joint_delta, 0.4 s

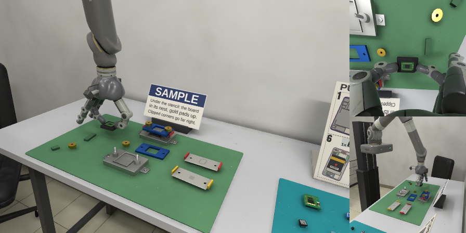R joints 14 54 19 107 -46 29 -72, 568 19 876, 1 0 -100, -15 99 0, 43, tips 0 -35 158, 30 108 170, 0 31 160, -30 109 170. Torso joints 915. Camera 59 -571 1254, 77 49 -41, 56 -83 6

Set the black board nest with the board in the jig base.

R528456438555621455728485t500505498i500493504m500492497r500494503
